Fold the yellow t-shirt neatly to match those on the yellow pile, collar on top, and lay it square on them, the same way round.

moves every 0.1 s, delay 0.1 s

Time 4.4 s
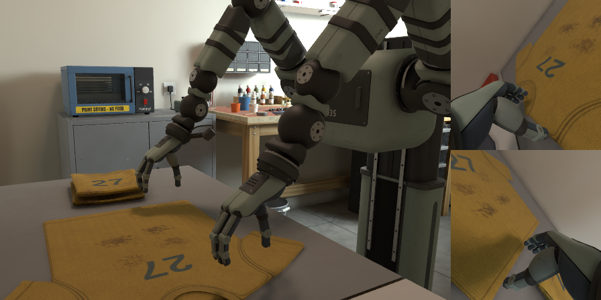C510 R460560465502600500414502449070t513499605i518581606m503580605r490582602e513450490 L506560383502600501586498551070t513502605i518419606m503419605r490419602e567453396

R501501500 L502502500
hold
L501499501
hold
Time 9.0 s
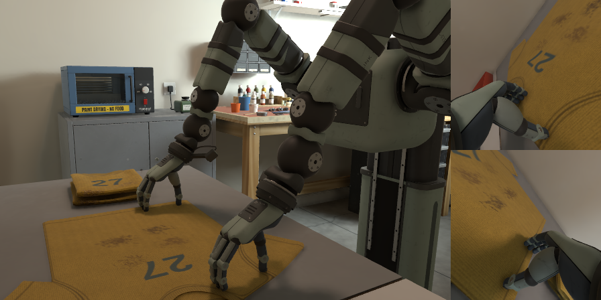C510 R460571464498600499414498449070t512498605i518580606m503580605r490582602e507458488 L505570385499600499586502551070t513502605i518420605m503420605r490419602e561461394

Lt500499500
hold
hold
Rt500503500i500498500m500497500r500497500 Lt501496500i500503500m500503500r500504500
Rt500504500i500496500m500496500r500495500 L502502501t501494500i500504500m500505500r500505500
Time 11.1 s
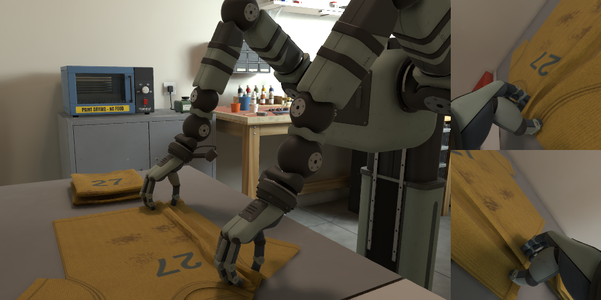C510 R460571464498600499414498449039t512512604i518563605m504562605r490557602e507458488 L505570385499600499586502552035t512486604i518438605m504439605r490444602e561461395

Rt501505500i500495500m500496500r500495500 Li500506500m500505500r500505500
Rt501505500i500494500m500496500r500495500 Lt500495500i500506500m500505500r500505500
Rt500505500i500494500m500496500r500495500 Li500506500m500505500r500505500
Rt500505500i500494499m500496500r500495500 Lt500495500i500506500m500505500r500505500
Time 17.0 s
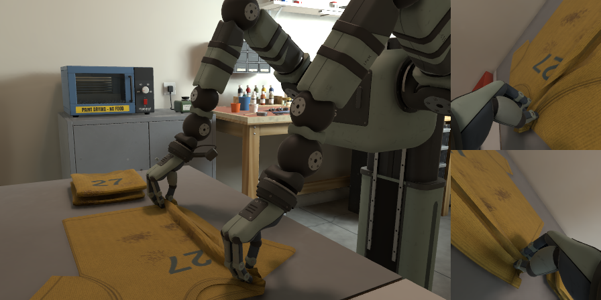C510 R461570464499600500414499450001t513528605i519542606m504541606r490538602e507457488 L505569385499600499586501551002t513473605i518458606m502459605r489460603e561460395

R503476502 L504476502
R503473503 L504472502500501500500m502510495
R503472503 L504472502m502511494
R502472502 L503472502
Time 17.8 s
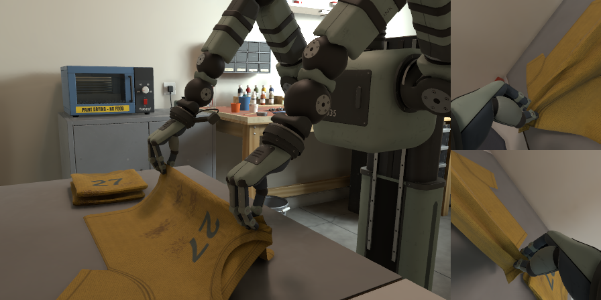C510 R462548465499600500414499450001t513529605i519542606m504541606r490538602e519442496 L508547386499600499586501551002t513473605i518458605m504459606r489460603e574445400

R501484502 L502483501
R501491501 L501490501
R501497501
hold
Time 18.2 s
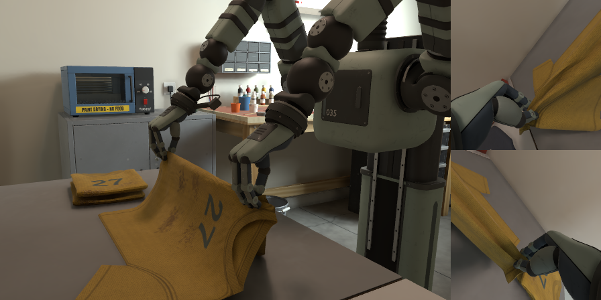C510 R463541466499600500414499450001t513529605i519542606m504541606r490538602e524438499 L508540386499600499586502551002t513473605i518458605m504459606r489460603e578441402

hold
hold
hold
hold
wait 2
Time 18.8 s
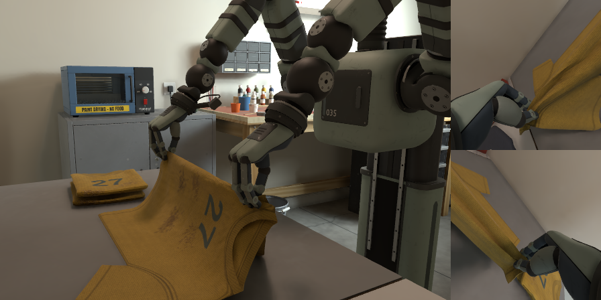C510 R463541466499600500414499450001t513529605i519542606m504541606r490538602e524438499 L508541386499600499586502551002t513473605i518458605m504459606r489460603e578441402

R500499501499499500500
Re489500514
R501500501e480500527
Re476502533
Re475505533
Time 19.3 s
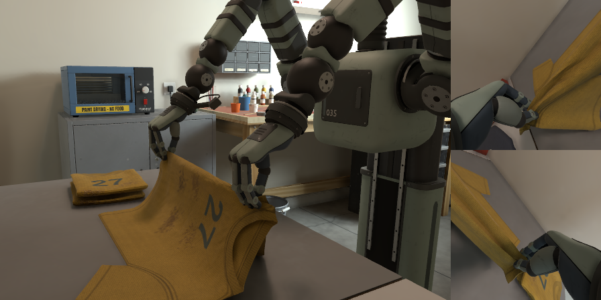C510 R463541465499600499414499449001t513529605i519542606m504541606r490538602e519438505 L508541386499600499586501551002t513473605i518458605m504459606r489460603e578441402

Re475509532
R501499500e475512531
R501498500e475516529
Re476519527
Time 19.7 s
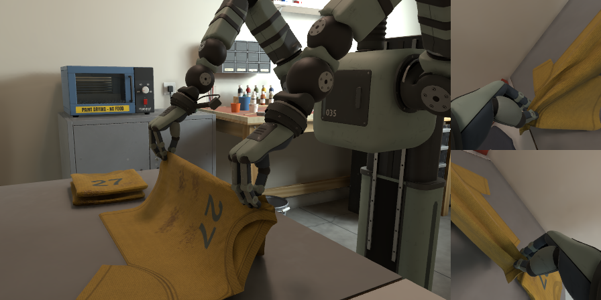C510 R463541466499600499414499449001t513529605i519542606m504541606r490538602e509441520 L508541386499600499586502551002t513473605i518458605m504459606r489460603e578441402

R500499500500500501500e476522525
Re477524522
Re479525519
Re481526517
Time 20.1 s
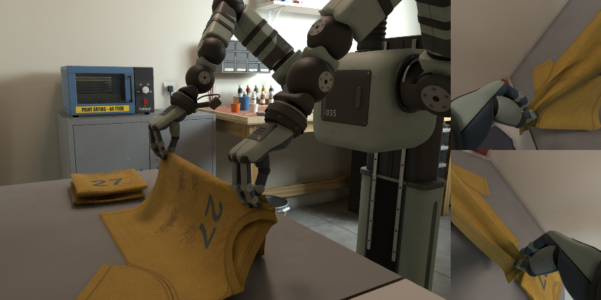C510 R462541465499600499414498449001t513529605i519542606m504541606r490538602e498450532 L508541386499600499586502551002t513473605i518458605m504459606r489460603e578441402

R502497501e484524514 L502498500
R503492502e493511510 L504493501
R505487503e502499507 L506487503
R507483504 L508483504
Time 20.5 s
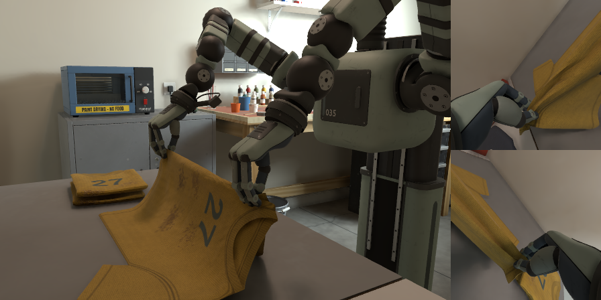C510 R463540466499600499414498449001t513529605i519542606m504541606r490538602e493458538 L509539386499600499586501551002t513473605i518458605m504459606r489460603e579440403

R508480505 L510481504
R509478506 L510478504
R509476506 L510476505i497520489
R509474506e508493510 L510475505
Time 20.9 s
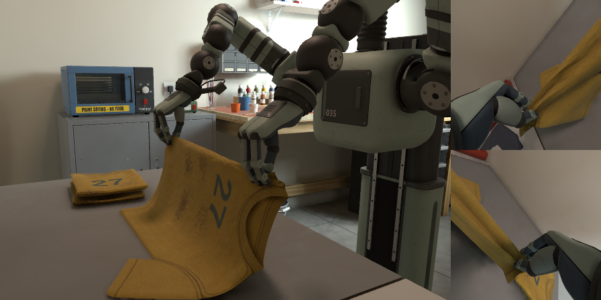C510 R466532468499600499414498449001t513529605i519542606m504542606r490538602e496454542 L512531388499600499586502551002t513473605i518458605m504459606r489460603e586436406

R509473506e507495511 L510473505
R510472506500499501500 L511472506
R511470507 L512471506e525495502
R511470507 L512471506e528504481
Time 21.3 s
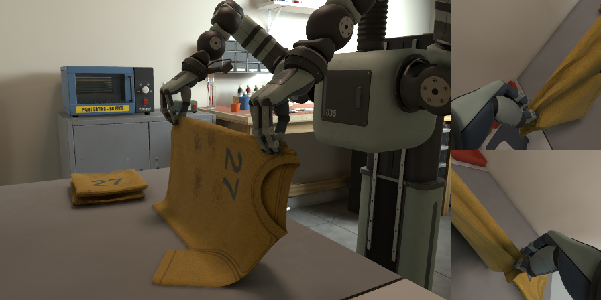C510 R469520470498600499414498449001t513529605i519542606m504542606r490538602e501451547 L516520391499600499586502551002t513473605i518458606m504459606r489460603e596431410

R511470506 L512470505e527512468
R511470505 L511470504e523514470
R511471506 L511471504e516512479
R510472507 L511472506e512509485
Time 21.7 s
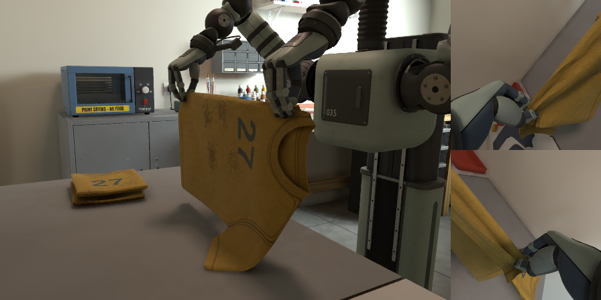C510 R474506473498600498414498448001t513529605i519542606m504542606r490538602e507447552 L521506393499600499586502550002t513473605i518458606m504459606r489460603e608435400

R510472507 L510472507e509507489
R509474507 L509474505e507505493
R509476506 L509476504e505504495
R508478505 L508478504e504502497
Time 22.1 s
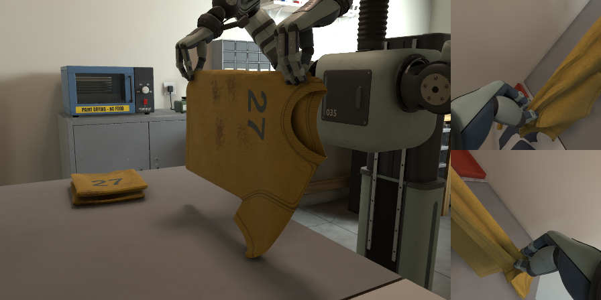C510 R478494476498600498414498448001t513529605i519542606m504542606r490538602e513443555 L525494396499600499586502551002t513473605i518458606m504459606r489460603e613438395

R508480504 L508480504e502501499
R507483504 L506483504e501500499
R505486504 L505486503e501500500
R503492502 L503492502
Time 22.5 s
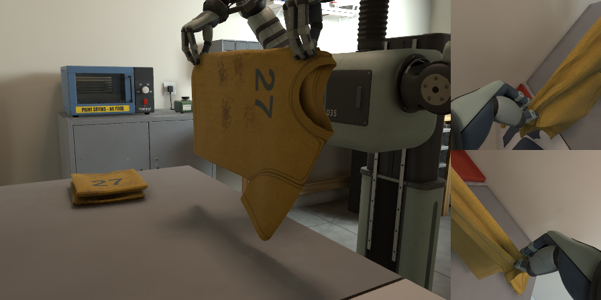C510 R481486478498600498414498448001t513529605i519542606m504542606r490538602e517441556 L528486398499600499586501551002t513473605i518458606m504459606r489460603e615439394

hold
hold
hold
hold
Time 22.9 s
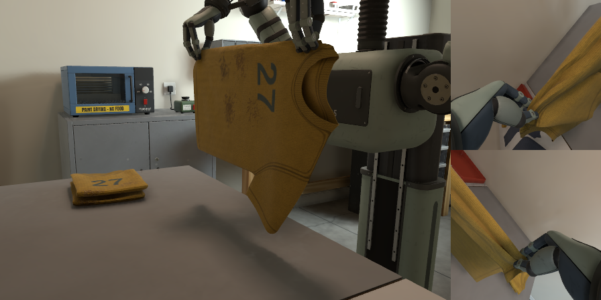C510 R482484478498600498414498448001t513529605i519542606m504542606r490538602e518441556 L529484398499600499586501551002t513473605i518458606m504459606r489460603e615439395

hold
R501499501
hold
hold
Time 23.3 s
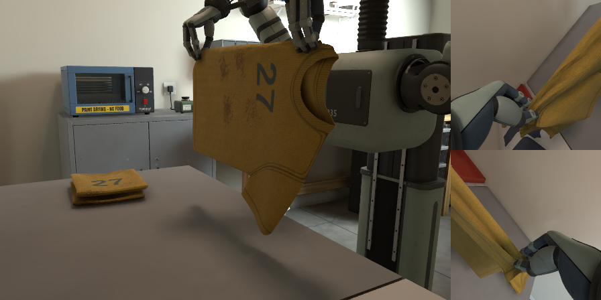C510 R482484478498600499414498448001t513529605i519542606m504542606r490538602e518441556 L529484398499600499586501551002t513473605i518458606m504459606r489460603e615439395

hold
hold
hold
hold
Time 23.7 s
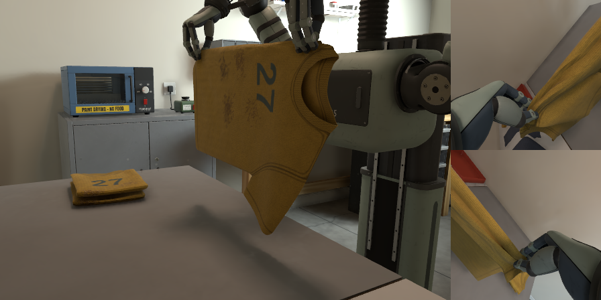C510 R482484478498600499414498448001t513529605i519542606m504542606r490538602e518441556 L529484398499600499586501551002t513473605i518458606m504459606r489460603e615439395

hold
hold
hold
hold
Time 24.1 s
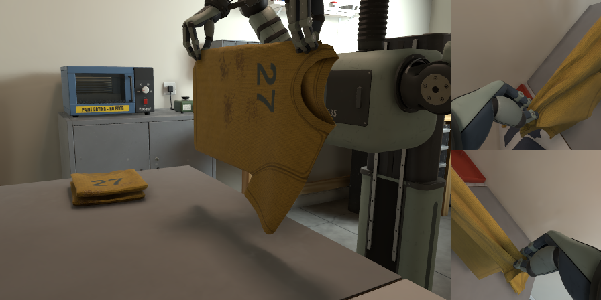C510 R482484478498600499414498448001t513529605i519542606m504542606r490538602e518441556 L529484398499600499586501551002t513473605i518458606m504459606r489460603e615439395

hold
hold
hold
hold
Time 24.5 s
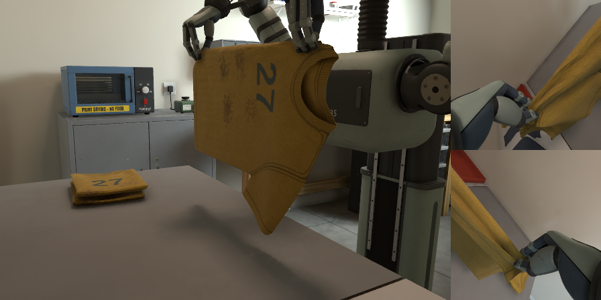C510 R482484478498600499414498448001t513529605i519542606m504542606r490538602e518441556 L529484398499600499586501551002t513473605i518458606m504459606r489460603e615439395

hold
hold
R503500502500500499500 L504500501
R506501504501500498500 L506500503501500499500
R509501506502500497500 L510501505502500497500e500502497
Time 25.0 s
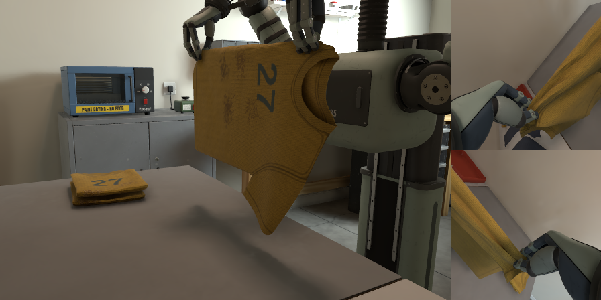C510 R483484478500600499414499448001t513529605i519542606m504542606r490538602e518441556 L530484398499600499586501551002t513473605i518458606m504459606r489460603e615439395

R512502507503500496500 L513503507502500496500e500502496
R515504508503501495500 L515504508503500495500e501502497
R518504510504501494500 L518504510504499494500e502502498
R518504511504500494500 L519504510504500494500e502502498
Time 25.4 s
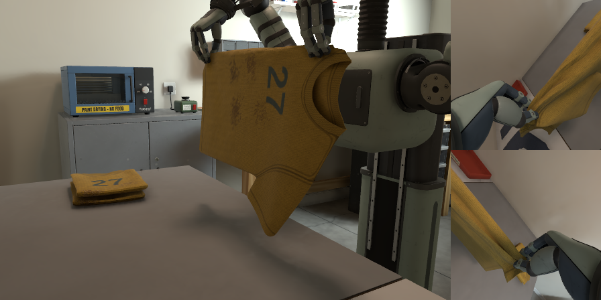C510 R488486481506600503414507449001t513529605i519542606m504541606r490538602e519440557 L535486402506600504586493551002t513473605i518458605m504459606r489460603e616439394

R518504510504500494500 L518504510503500494500e502502498
R516504509503500494500 L516504509503500494500e501501499
R513503508503500495500e498502501 L513504508503500495500t504465483e501501499
R510502506502500496500 L510503506502500496500e500501499
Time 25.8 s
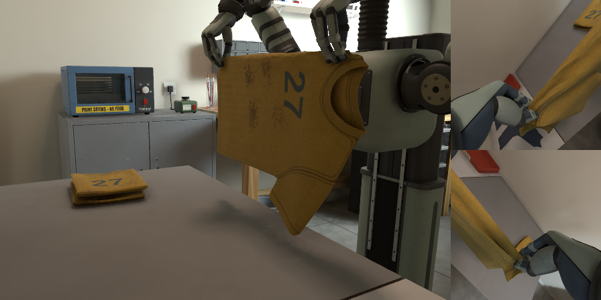C510 R496487486515598509415517450001t513529605i519542606m504541606r490538602e520440558 L543488406514599509585483550002t513473605i518458605m504459606r489460603e617440393

R507501503 L507501504e500501499
R504500502501500499500
R501500501 L501500500
R497504498 L497504498
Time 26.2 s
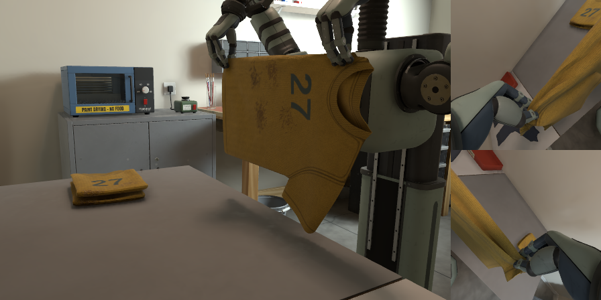C510 R498488487518598511416521451001t513528605i519542606m504541606r490538602e520440558 L545488408517598510584480550002t513473605i518458605m504459606r489460603e618441392

R493508496 L493508496
R490511495 L491511494
R489512494 L489512494
R489513494 L489512493
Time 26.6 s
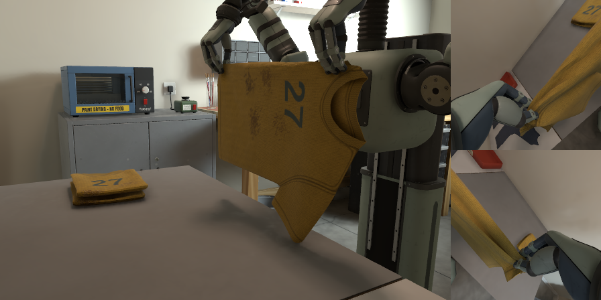C510 R494492485518598511416521451001t513528605i519542606m504541606r490538602e518441557 L541492405517598510584480550002t513473605i518458605m504459606r489460603e615441391

R488513493 L488513493
R487515492 L487515492500500500500
R485516492 L486516491
R484517491 L484517491
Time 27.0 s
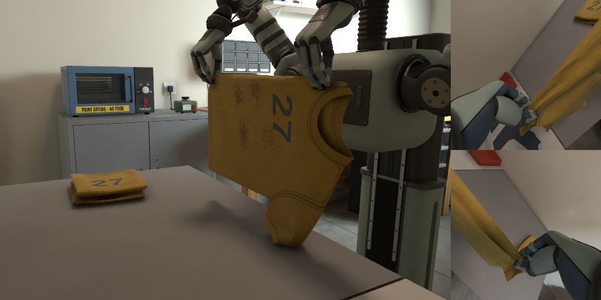C510 R488499481518598511416521451001t513528605i519542606m504541606r490538602e513442553 L535499402518598510584480550002t513473605i518458605m504459606r489460603e610443389

R484518491 L484518491
R483518491 L484519490
R482519490 L483519490
R482520489 L482519489
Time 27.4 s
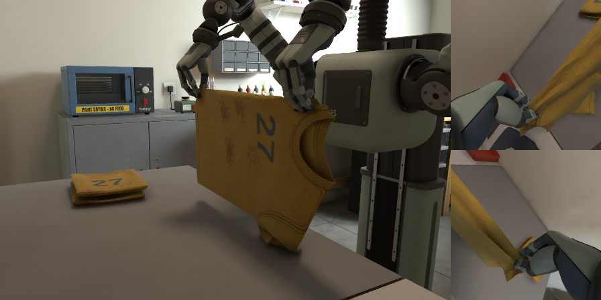C510 R480507477518598511416521451001t513528605i519542606m504541606r490538602e508445549 L527507397518598510584479550002t513473605i518458605m504459606r489460603e604445387

R481520489 L481520489
R481520490e483512486 L481521489
R481521489e483512486 L480521489
R481521489 L480521489
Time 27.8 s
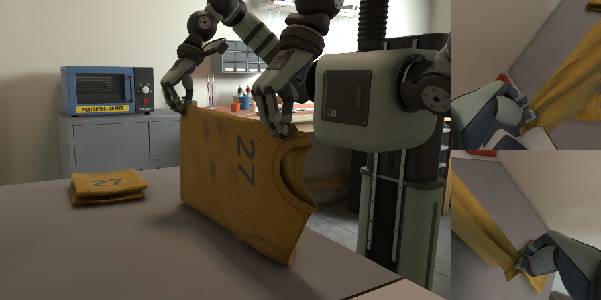C510 R472516471518598511416521451001t513528605i519542606m504541606r490538602e502448542 L518516392518598510584480550002t513473605i518458605m504459606r489460603e595448385

R481521489 L481521489
R481520489500500499500 L482521489501500500500
R481520489 L482520489e479516496
R481520489 L481520489
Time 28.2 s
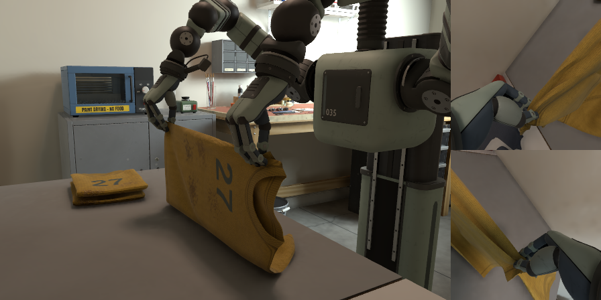C510 R462526466519598511416522451001t513528605i519542606m504541606r490538602e496453535 L509526386518598511584479550002t513473605i518458605m504459606r489460603e586453383

R481520489500500500500 L481520489500500499500
R482519490500500499500 L482519489
R483519490 L483519490501500499500i497520490
R483518491 L484518491
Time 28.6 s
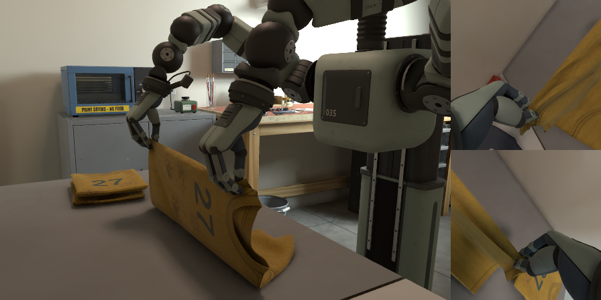C510 R455534461520597512416523451001t513528605i519542606m504541606r490538602e492458527 L501534382519597511584478550002t513473605i518458605m504459606r489460603e577459383

R484517491500500499500t504535483 L485517491
R485516491 L485517491500500500500
R486516492 L486516491
R487514492501500500500 L487514492500500499500
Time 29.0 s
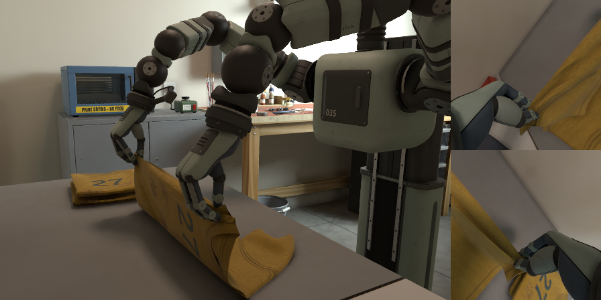C510 R446543456521597512416524451001t513529605i519542606m504541606r490538602e489464520 L493543377520597512584476549002t513474605i518459605m504459606r489460602e569464384

R488513493 L488513493
R489512494500500500500 L489512494
R490511495 L490511495501500500500
R491510495500500499500 L491510495
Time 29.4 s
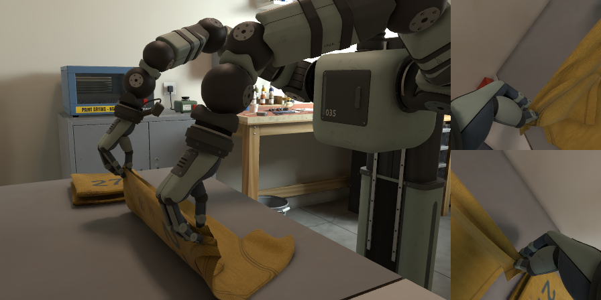C510 R441549453522597513416525451001t513529605i519542606m504541606r490538602e488469513 L487549373522597513583475549002t513474605i518459605m504459606r489460602e562470386

R493508496 L493508495
R497505498 L497504498
hold
hold
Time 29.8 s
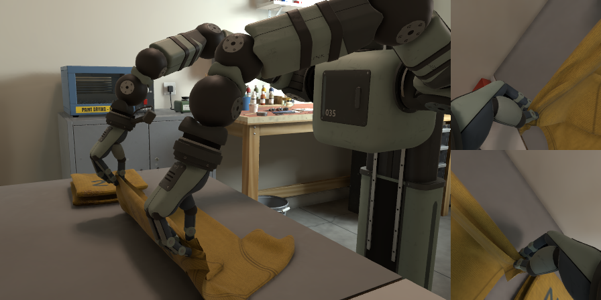C510 R438553451523596513417526451000t513529605i519542606m504541606r490538602e487473509 L484552372522597513583474549002t513474605i518459605m504459606r489460602e559474388

hold
L501500500
L501500500
L501500500
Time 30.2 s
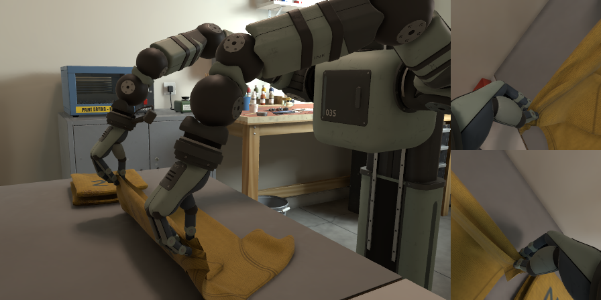C510 R438553451523597513417526451000t513529605i519542606m504541606r490538602e487473509 L484552372521597513583475549002t513474605i518459605m504459606r489460602e559474388

R501499501 L502500500
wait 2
L501499500
hold
R499501500 L500501500500500499500
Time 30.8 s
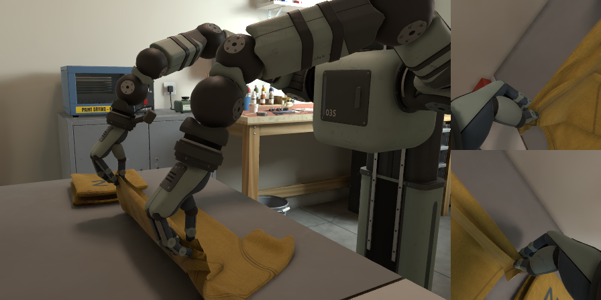C510 R438552451523597513417526451001t513529605i519542606m504541606r490538602e487473509 L484553372521597513583475549002t513474605i518459605m504459606r489460602e559474387

R496504498 L497504499
R494508496 L494507497500500499500
R492510495501499499500 L492510496
R490511494 L490512495501500499500
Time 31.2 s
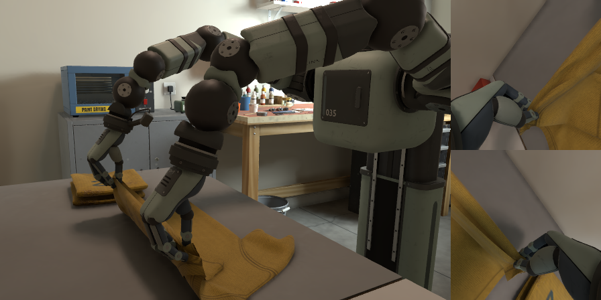C510 R436554450523597513417526451000t513529605i519542606m504541606r490538602e487475506 L483554371523596513583474549002t513474605i518459605m504459606r489460602e556476389

R489512493500500499500 L490513494501500498500
R489514494500500499500 L490514494
R489515494501500499500 L489515494500500499500
R490515494 L490514494
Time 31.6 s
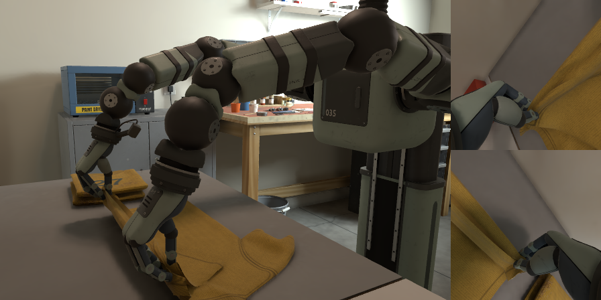C510 R431560447525596514418528451000t513529605i519542606m504541606r490538602e488484498 L478560368525596515582471549002t513474605i518459605m504459606r489460602e549484394

R490514495 L491513495
R491513497499501500500 L493512495500499500500
R494510498 L495510496
R498506499500500501500 L497506499
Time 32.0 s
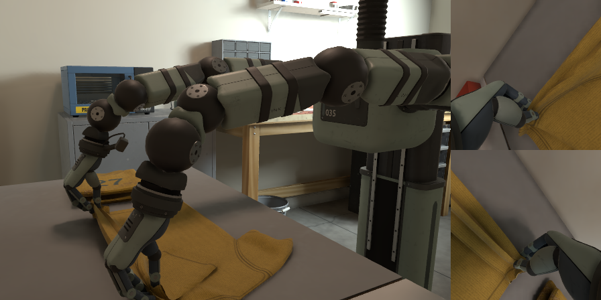C510 R425567444525596515418529451000t513529605i519542606m504541606r490538602e491497489 L473567365526595515582470549002t513474605i518459605m504459606r489460602e543498401

R501501500e505516494
hold
R503499502500500500500
hold
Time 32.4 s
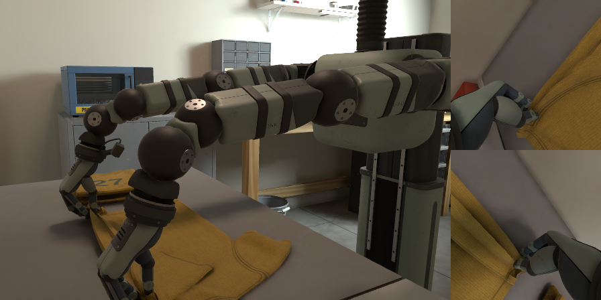C510 R424569443525596515418529451001t513529605i519542606m504541606r490538602e493503486 L471568364526595515582470549002t513474605i518459605m504459606r489460602e542504404

hold
hold
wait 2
L503499502500501500500
Lt504465484
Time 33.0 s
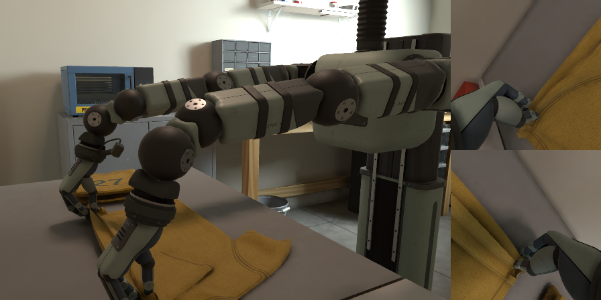C510 R424569443525596515418529451001t513529605i519542606m504541606r490538602e493504486 L471568364526596515582470549002t513474605i518459605m504459606r489460602e542504404

Rt502525489i498488494m499497497r499507502 L503499501t502474490i498511495m500503498r499495501
Rt500500499i499510501m498516501r498518503 L503499501500500501500t500498498i500489501m499484501r498479502
R502499502499500501500t500479499i500529500m499530500r499534501 L503499501t500520500i500470501m500469501r499469501
Rt500472499i500531499m500531499r500530499 L503498501499500501500t500527500i500469500m500468500r501474499e502494497
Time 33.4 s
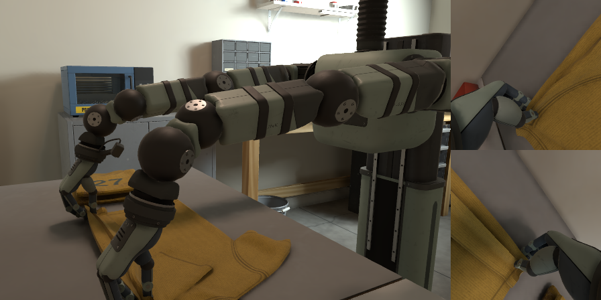C510 R424569443525596515418529451008t512529605i518548606m503550606r488550604e493504486 L471569364525596515582471549008t513472604i518453606m503450606r487448604e542504404

R502499501t500474499m501520499r501518498 L503498501499500501500t500525499i500477498m501479498r502487498
R502499501500500501500t500488499r502508498 L503501502500500501500t500511499i500482497m501486498r502491498
Rt500497500i500505499 L502502501t500502499i500488497m500491498r501495499
L501501501i500490498m500493499
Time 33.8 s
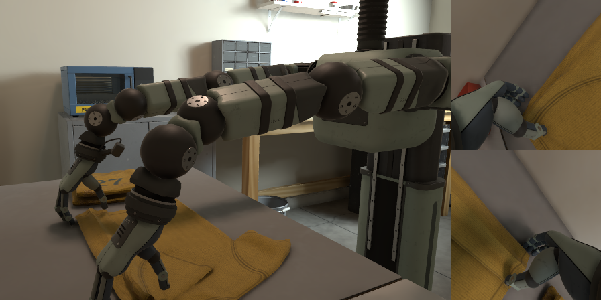C510 R424568443523596514417527451060t513502604i518575605m504575605r489575602e493504486 L471568364523596514583473549060t513498604i518425605m504425605r489426602e542502403

R502499501499500501500r500501500 L502501502500500500500t500499500
R501499500i500502500 L502501502500500501500i499497500
Ri500500501 Lm500499500
R502498501 L502500501i500500501m500499501
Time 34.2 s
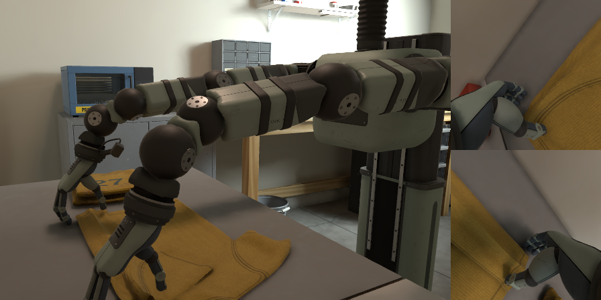C510 R423568443523597513417526451061t513503605i518577605m504576605r490576602e493503486 L470568363522596514583474549064t513497604i517419603m504421604r490424602e542502403

R502498501499500501500i500498500 L502500501499500500500i500501501m500501501
R502498501 L502500502499500501500m500502501
R502497501 L503499502i500502501m500502501
R502497501500500501500 L503498502i501502501m500502501
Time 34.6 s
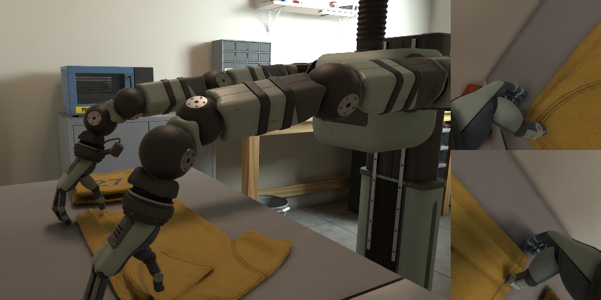C510 R423568442522597513417525451060t513503605i518575605m504576605r490576602e493503486 L469567363521597513583475550063t513497604i517421605m504422605r490424602e542502403

R502497501 L502498501500501501500
R502497502499500502500 L502497501499501502500i500502500
R502495502498500502500 L503494501499500502500i500502500m500501500
R502492502498500503500e495488507 L503492501498500503500
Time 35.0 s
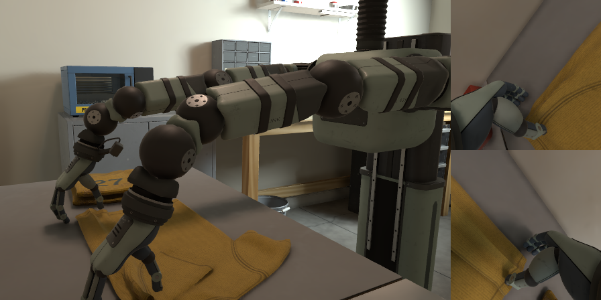C510 R422567442520597512416524451060t513503605i518575605m504576605r490576602e493503486 L469567363520597512584477549061t513497604i518423605m504424606r490424602e542501402

R502490502498500503500e493484510 L502491501498500503500
R502488501498500503500e495483511 L502488501498500503500
R503488502498500503500 L503487501498500503500
R504486502498500504500 L504486501498500504500
